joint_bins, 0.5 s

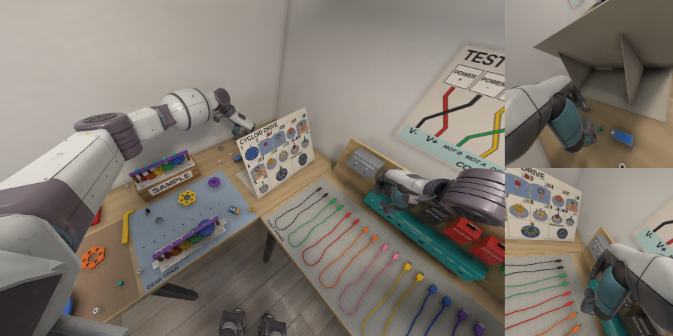R joints 73 91 -82 139 43 -56 63, 465 -366 212, 0 0 -100, 100 1 0, 11, tips 24 36 133, 26 80 135, 9 54 93. L joints 82 33 -83 60 113 -61 -67, 811 153 106, -1 -1 -100, -14 99 -1, 10, tips 24 -37 133, 26 -79 135, 9 -55 93. Torso joints 554. Base. Head 9 50. Camera 124 12 710, 64 10 -76, 15 -99 0

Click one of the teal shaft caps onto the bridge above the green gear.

128 128 128 128 128 128 128 23 128 128 128 128 128 128 128 128 128 122 110 130 94 133 120 98 21 128 128 128 128 128 128 128 128 128 128 128 128 128 128 128
